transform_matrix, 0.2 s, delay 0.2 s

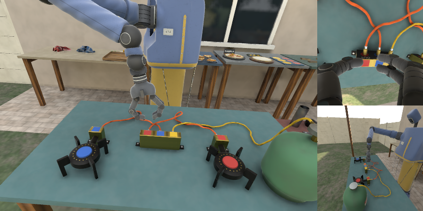R 710 -172 129, 17 22 -96, -3 98 21, 33, tips 0 -29 158, 15 27 160, -15 27 160. Base. Camera 1338 -171 575, -86 6 -51, 4 100 4
matrix: -0.985 -0.028 0.168 0.710 0.009 0.977 0.215 -0.172 -0.170 0.214 -0.962 0.129; gripper: 0.033; thumb: 0.000 -0.029 0.158; index: 0.015 0.027 0.160; middle: -0.015 0.027 0.160
base: 0.000 0.000 0.000

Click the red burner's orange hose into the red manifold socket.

matrix: -0.783 -0.043 0.620 0.708 0.019 0.996 0.093 -0.172 -0.622 0.084 -0.779 0.212; gripper: 0.060; thumb: 0.000 -0.041 0.168; index: 0.015 0.041 0.170; middle: -0.015 0.041 0.171
